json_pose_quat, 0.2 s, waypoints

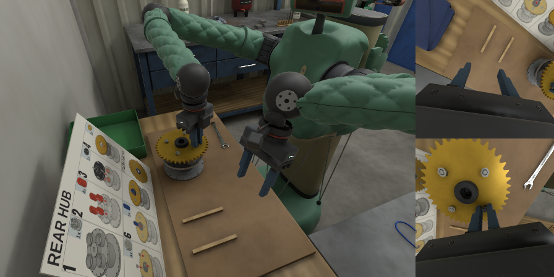R 649 141 129, 0 0 -100, -93 -38 0, 12. L 626 396 190, 30 5 -95, 16 -99 0, 60. Camera 882 673 616, -35 -69 -63, -88 47 -1
{"right": {"position": [0.649, 0.141, 0.129], "rotation": [0.001, -0.829, 0.559, 0.002], "gripper": 0.012}, "left": {"position": [0.626, 0.396, 0.190], "rotation": [0.012, -0.985, -0.080, -0.156], "gripper": 0.060}}

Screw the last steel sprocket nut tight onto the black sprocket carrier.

{"right": {"position": [0.649, 0.141, 0.128], "rotation": [0.000, -0.796, 0.605, 0.002], "gripper": 0.023}}
